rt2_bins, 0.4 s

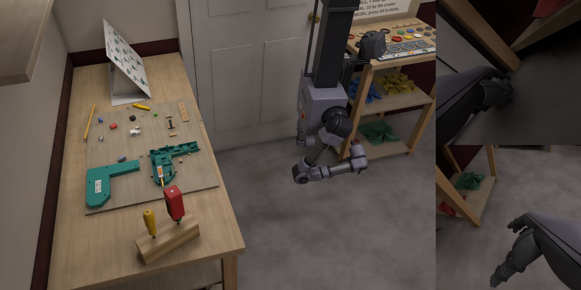R 224 -64 343, -37 44 -82, 92 6 -38, 96, tips 15 -12 123, 26 105 124, 5 106 125, -16 106 122, -40 102 103. L 155 524 -12, 0 37 -93, -24 -90 -36, 0, tips 33 -78 95, 27 -111 121, 5 -40 64, -11 -38 59, -27 -36 55. Base. Camera -509 -1487 1846, -2 73 -68, 100 -1 -4

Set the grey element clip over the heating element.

0 128 128 128 128 128 128 0 128 128 128 128 128 128 128 128 128 128 128 128 128 128 128 128 128 128 128 128 128 255 128 128 128 128 128 128 128 128 128 128 128 128 128 128 128 128 128 128
